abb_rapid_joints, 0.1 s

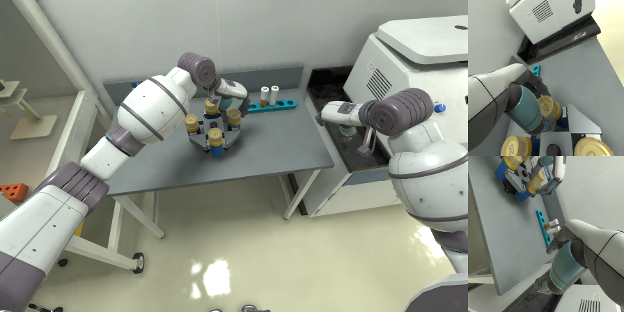R joints 16 41 1 126 37 -76 -25, 590 -361 966, 28 -33 -90, 77 64 0, 42, tips 21 16 153, 21 100 155, 8 55 93. L joints 60 21 -48 87 56 -70 -19, 734 -42 911, 2 2 -100, -45 89 1, 43, tips 22 -26 153, 33 -90 154, 9 -89 154. Torso joints 535. Base. Camera 141 -4 1500, 56 -4 -83, -6 -100 0
T_ROB_R: MoveAbsJ [16.5,40.7,0.6,125.6,37.4,-75.8,-24.6], vmax, fine, tool0;
T_ROB_R: g_MoveTo 41.6;
T_ROB_R: Set_thumb [21.4,15.6,153.2];
T_ROB_R: Set_index [21.1,100.4,154.8];
T_ROB_R: Set_middle [8.3,54.7,92.7];
T_ROB_L: MoveAbsJ [59.8,20.5,-48.3,87.5,56.4,-70.0,-19.2], vmax, fine, tool0;
T_ROB_L: g_MoveTo 42.8;
T_ROB_L: Set_thumb [21.7,-26.3,153.1];
T_ROB_L: Set_index [33.1,-89.9,153.9];
T_ROB_L: Set_middle [9.0,-89.2,153.7];
Set_torso [534.6];
Set_base [0.0,0.0,0.0];

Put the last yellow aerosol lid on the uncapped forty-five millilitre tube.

T_ROB_R: MoveAbsJ [16.7,40.7,0.6,125.5,37.5,-75.8,-24.7], vmax, fine, tool0;
T_ROB_R: g_MoveTo 41.9;
T_ROB_R: Set_thumb [21.6,15.3,153.2];
T_ROB_R: Set_index [21.1,100.6,154.8];
T_ROB_R: Set_middle [8.1,54.2,92.2];
T_ROB_L: MoveAbsJ [64.5,18.4,-49.9,77.1,73.2,-75.6,-47.5], vmax, fine, tool0;
T_ROB_L: g_MoveTo 27.8;
T_ROB_L: Set_thumb [20.9,-38.5,151.0];
T_ROB_L: Set_index [32.9,-84.9,153.3];
T_ROB_L: Set_middle [9.0,-83.2,152.4];
Set_base [0.0,-0.1,0.0];
